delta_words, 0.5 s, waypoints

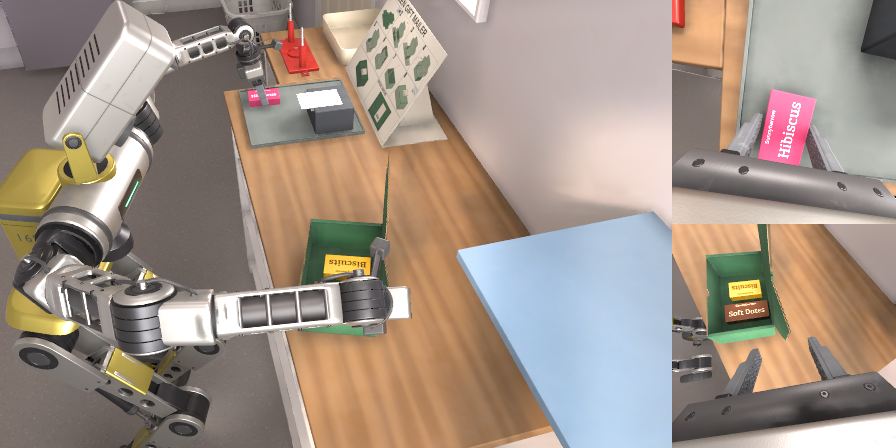R 91 815 634, 22 79 57, 97 -21 -8, 65. L -198 990 1551, 22 97 4, 18 0 -98, 60. Base. Camera 1817, 1 70 71, 100 -2 0

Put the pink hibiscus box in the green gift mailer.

L right 0 close 8 B500500500
